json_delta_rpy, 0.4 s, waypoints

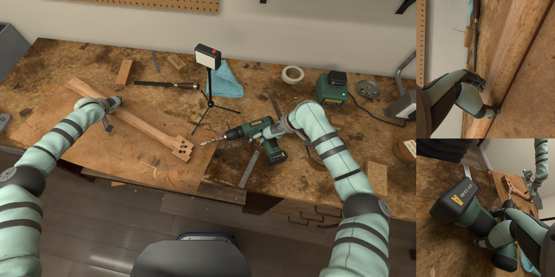R 514 -271 28, 17 -11 -98, -7 99 -12, 51, tips 17 25 105, 29 68 106, 16 111 95. L 675 361 18, 27 42 -87, -84 54 0, 45, tips 12 -11 105, 18 -69 106, 3 -68 105. Base. Camera 153 -71 750, 45 4 -89, 1 -100 -4

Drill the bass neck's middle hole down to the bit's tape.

{"right": {"position": {"x": -1.0, "y": 0.8, "z": -4.5}, "rotation": {"roll": 0.9, "pitch": -0.1, "yaw": 0.0}, "grip": 0.45, "thumb": {"thumb_x": 5.5, "thumb_y": 32.7, "thumb_z": -15.4}, "index": {"index_x": -10.4, "index_y": -31.5, "index_z": -7.0}, "middle": {"middle_x": -0.1, "middle_y": -0.1, "middle_z": 0.0}}, "left": {"position": {"x": -16.3, "y": 8.2, "z": -0.1}, "rotation": {"roll": -0.2, "pitch": 0.0, "yaw": 1.4}, "grip": 0.38, "thumb": {"thumb_x": 3.2, "thumb_y": -33.4, "thumb_z": -9.9}, "index": {"index_x": -0.7, "index_y": 23.9, "index_z": -5.0}, "middle": {"middle_x": 0.5, "middle_y": 13.3, "middle_z": -3.0}}, "base": {"forward": -0.1, "left": -0.2, "turn_left": 0.0}}
